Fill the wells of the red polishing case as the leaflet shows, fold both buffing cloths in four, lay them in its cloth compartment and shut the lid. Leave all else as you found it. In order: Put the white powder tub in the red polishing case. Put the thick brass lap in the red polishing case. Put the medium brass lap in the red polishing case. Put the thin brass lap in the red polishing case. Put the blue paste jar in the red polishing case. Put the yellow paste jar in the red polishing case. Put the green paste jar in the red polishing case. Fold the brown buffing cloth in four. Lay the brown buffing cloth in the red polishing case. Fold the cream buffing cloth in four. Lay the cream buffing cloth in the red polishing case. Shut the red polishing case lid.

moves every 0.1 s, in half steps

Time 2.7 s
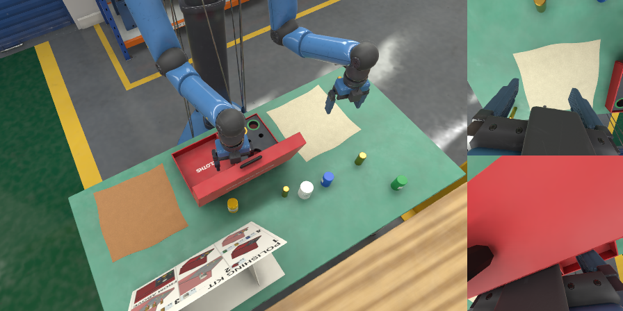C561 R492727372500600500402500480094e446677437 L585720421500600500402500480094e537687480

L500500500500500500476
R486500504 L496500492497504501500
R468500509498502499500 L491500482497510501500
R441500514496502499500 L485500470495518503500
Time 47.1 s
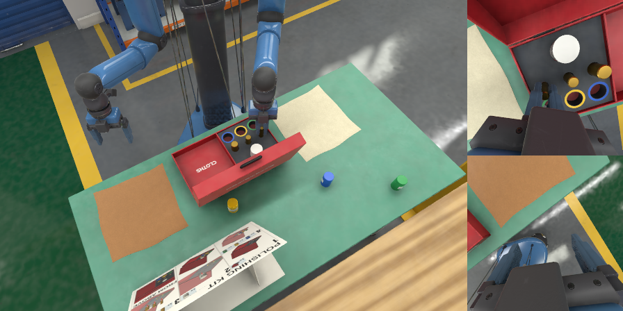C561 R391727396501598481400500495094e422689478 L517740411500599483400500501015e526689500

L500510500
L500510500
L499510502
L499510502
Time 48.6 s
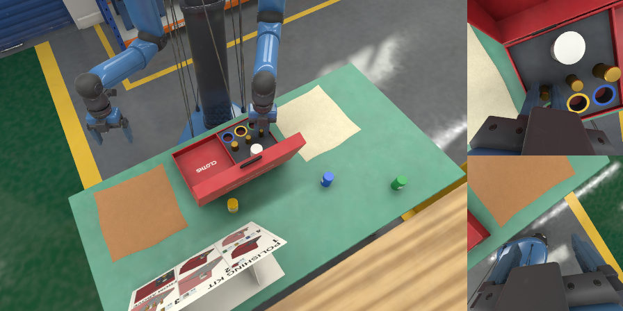C561 R391727396501598481400500495094e422689478 L517745412500599483400500501024e526689501

L500494500
L500476500
L502456501500500500538
L511442499500498500500
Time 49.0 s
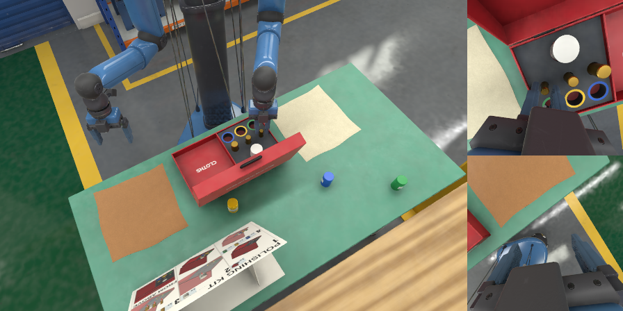C561 R391727396501598481400500495094e422689478 L517738412500599483400500501024e526689501

L530444493500496500500
L566468486500494500500
L595492480500492500500
L603500474500492500500
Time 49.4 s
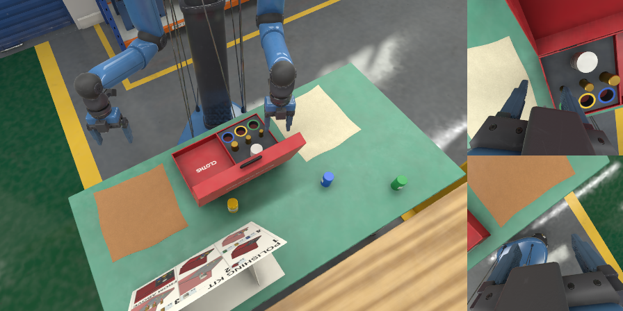C561 R391727396501598481400500495094e422689478 L533732408500598483400499496062e525689497

L603500468501490498500
L601500461501490498500
L594500450501490498500
L580500434501488498500
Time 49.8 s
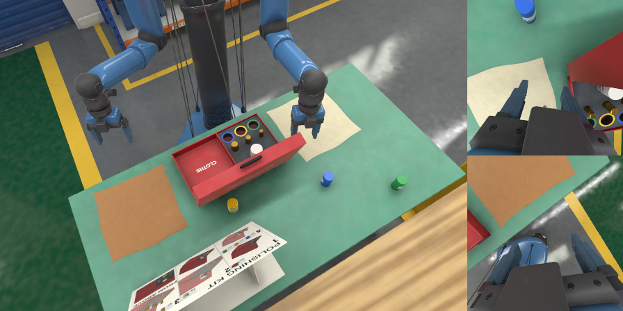C561 R391727396501598481400500495094e422689478 L554732398502599483401500489062e528688485

L567502417498488499500
L555502407498488499500
L545502405501488498500
L538500407501490498500
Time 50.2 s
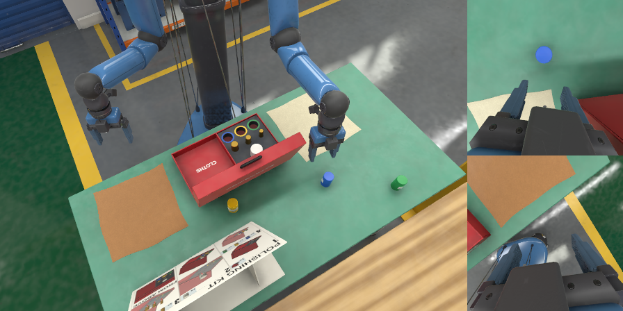C561 R391727396501598481400500495094e422689478 L566732378503599484402500480062e536683465

L533500416498492499500
L524502438498492499500
L515502461
L506500483
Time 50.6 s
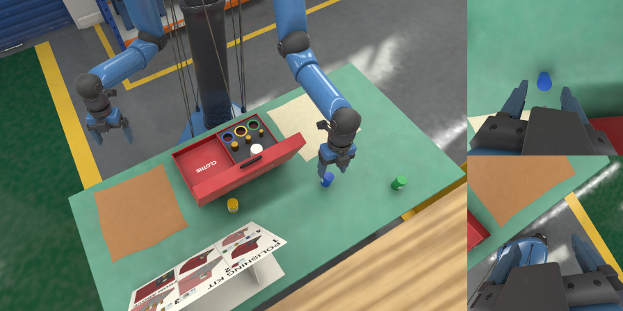C561 R391727396501598481400500495094e422689478 L571733366504599483403500476062e541677452

hold
hold
hold
L501516498
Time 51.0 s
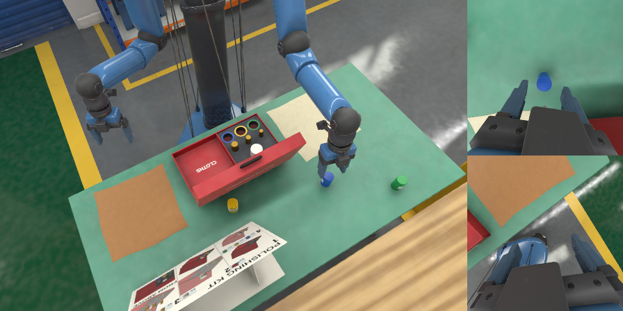C561 R391727396501598481400500495094e422689478 L571733366504598483403500476062e541677451

L501532496
L501540498
L500542500
L500538500
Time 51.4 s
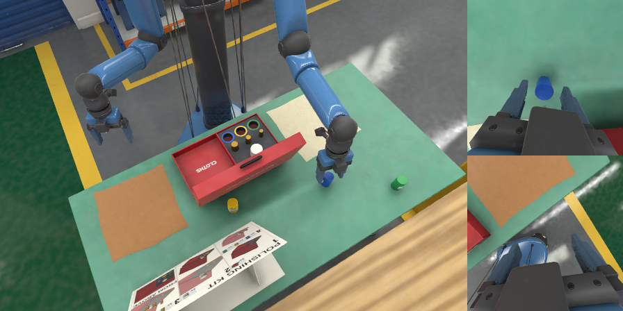C561 R391727396501598481400500495094e422689478 L571742366504599483403500476062e541676451

L500528500
L499514502
L499504502
hold
L500500500500500500460
hold
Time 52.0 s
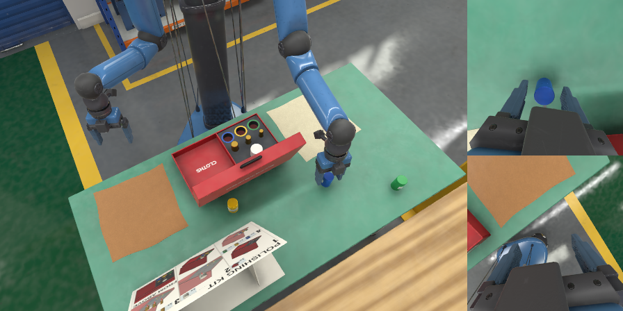C561 R391727396501598481400500495094e422689478 L571745366504598483403500476062e541676450

hold
hold
hold
hold
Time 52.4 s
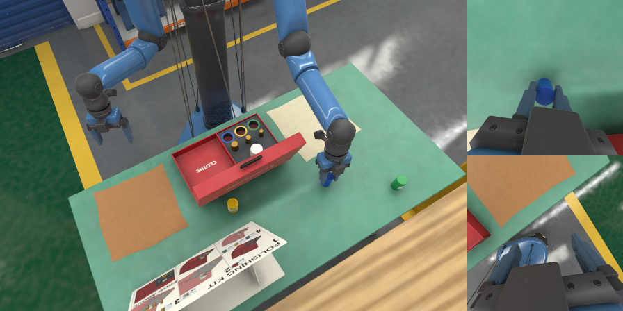C561 R391727396501598481400500495094e422689478 L571745366504598483403500476033e541676450

hold
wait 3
L500480500
L500456500
L499432502
